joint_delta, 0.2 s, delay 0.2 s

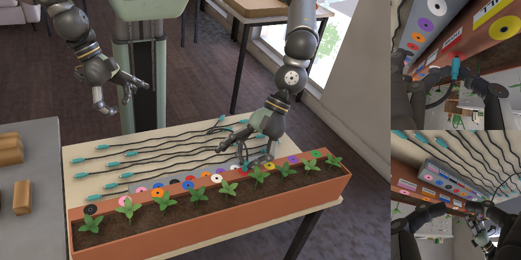R joints 107 66 -108 132 -55 -8 19, 490 -188 219, 36 35 -87, -71 71 -1, 25, tips 0 -22 128, 23 103 129, 0 20 130, -23 101 130. L joints 86 30 -96 71 -49 11 -10, 706 86 145, 25 -48 -84, 82 57 -8, 6, tips 0 12 144, 23 -78 145, 0 -12 146, -23 -78 145. Torso joints 746. Base. Camera 1162 -278 711, -70 32 -64, 36 93 7

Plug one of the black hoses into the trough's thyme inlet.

R500499500498500501500501t500500500i500501499m500501500r500502499 L496499498497503499498494t500472483i500500500m500542471r500500500 B500500500
